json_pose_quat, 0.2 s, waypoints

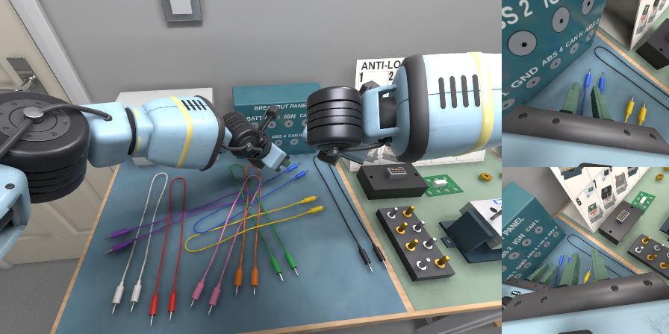R 577 -188 174, 56 -38 -74, -56 -83 0, 23. L 666 -86 58, 41 -54 -74, -80 -61 0, 23. Base. Head 0 46. Camera 194 0 513, 70 0 -72, 0 -100 0
{"right": {"position": [0.577, -0.188, 0.174], "rotation": [0.105, 0.891, -0.274, 0.346], "gripper": 0.023}, "left": {"position": [0.666, -0.086, 0.058], "rotation": [0.160, 0.835, -0.414, 0.325], "gripper": 0.023}, "base": [0.000, 0.000, 0.000], "head": [0.000, 0.800]}

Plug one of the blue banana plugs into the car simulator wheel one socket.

{"right": {"position": [0.578, -0.188, 0.174], "rotation": [0.105, 0.891, -0.273, 0.346]}, "left": {"position": [0.673, -0.098, 0.047], "rotation": [0.162, 0.833, -0.418, 0.324]}}
